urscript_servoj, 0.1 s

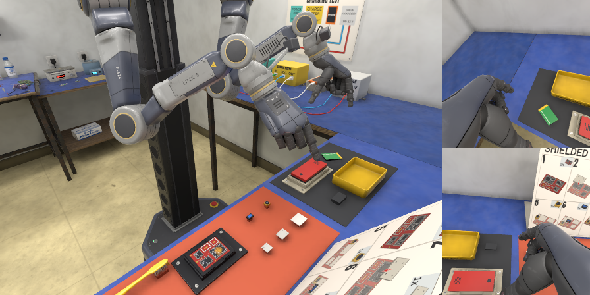R joints 9 25 -45 102 4 -83 68, 495 10 959, 4 46 -89, 95 -31 -11, 72, tips 15 -12 123, 15 106 124, 6 44 74, -10 40 66, -21 39 60. L joints -57 24 78 123 -22 -91 19, 427 271 966, 13 -26 -96, -67 -73 11, 72, tips 15 12 123, 15 -106 124, 6 -44 74, -10 -40 66, -21 -39 60. Torso joints 643. Base. Camera 764 -443 1248, -66 55 -51, 65 76 -3
servoj([0.1584, 0.4437, -0.7861, 1.7833, 0.0702, -1.4535, 1.1933]) # right
rq_move(64) # right
set_thumb([0.015, -0.012, 0.123]) # right
set_index([0.015, 0.106, 0.124]) # right
set_middle([0.006, 0.044, 0.074]) # right
set_ring([-0.010, 0.040, 0.066]) # right
set_little([-0.021, 0.039, 0.060]) # right
servoj([-0.9916, 0.4217, 1.3545, 2.1435, -0.3891, -1.5944, 0.3236]) # left
rq_move(64) # left
set_thumb([0.015, 0.012, 0.123]) # left
set_index([0.015, -0.106, 0.124]) # left
set_middle([0.006, -0.044, 0.074]) # left
set_ring([-0.010, -0.040, 0.066]) # left
set_little([-0.021, -0.039, 0.060]) # left
set_torso([0.643])
set_base([0.000, 0.000, 0.0000])

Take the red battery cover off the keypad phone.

servoj([0.1778, 0.4173, -0.7865, 1.7902, 0.0823, -1.4191, 1.1663]) # right
rq_move(77) # right
set_thumb([0.015, -0.007, 0.124]) # right
set_index([0.015, 0.102, 0.125]) # right
set_middle([0.007, 0.043, 0.075]) # right
set_ring([-0.010, 0.041, 0.067]) # right
set_little([-0.021, 0.040, 0.060]) # right
servoj([-1.0026, 0.4062, 1.3648, 2.1362, -0.3461, -1.5866, 0.3045]) # left
rq_move(84) # left
set_thumb([0.015, 0.007, 0.125]) # left
set_index([0.015, -0.095, 0.126]) # left
set_ring([-0.010, -0.040, 0.067]) # left
set_base([0.000, 0.000, 0.0001])
